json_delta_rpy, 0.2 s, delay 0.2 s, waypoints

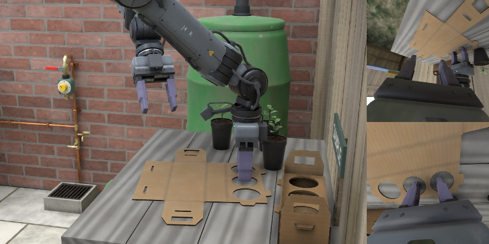R 230 -140 12, 0 0 -100, 39 92 0, 44. L 70 -9 148, -3 -64 -77, 100 -5 0, 58. Base. Camera -243 -1081 439, 31 91 -28, 94 -33 0

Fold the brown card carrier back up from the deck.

{"right": {"position": {"x": -0.1, "y": 0.2, "z": 0.2}, "grip": 0.14}, "left": {"rotation": {"roll": 0.2, "pitch": 0.5, "yaw": 0.5}}, "base": {"forward": 0.1, "left": 0.0, "turn_left": 0.0}}
